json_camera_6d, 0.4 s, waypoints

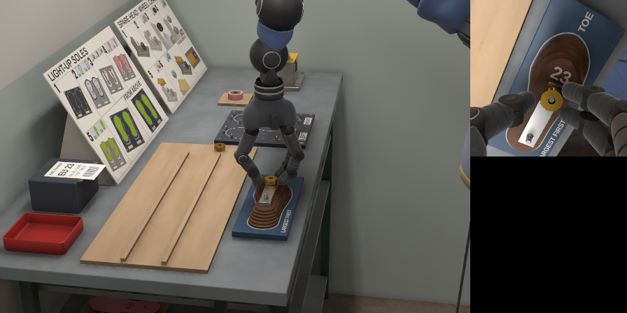R 73 39 1661, 2 91 41, 98 -10 17, 28, tips 0 -26 177, 15 25 178, -15 25 178. Camera 789, -3 -91 -41
{"arm": {"position": [0.073, 0.039, 1.661], "rotation": [-0.199, -0.396, 0.896, 0.980, -0.101, 0.173], "gripper": 0.028, "thumb": [0.000, -0.026, 0.177], "index": [0.015, 0.025, 0.178], "middle": [-0.015, 0.025, 0.178]}}

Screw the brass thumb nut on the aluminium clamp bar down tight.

{"arm": {"position": [0.074, 0.039, 1.659], "rotation": [-0.837, -0.203, 0.509, 0.547, -0.352, 0.759], "gripper": 0.028, "thumb": [0.000, -0.026, 0.177], "index": [0.015, 0.025, 0.178], "middle": [-0.015, 0.025, 0.178]}}
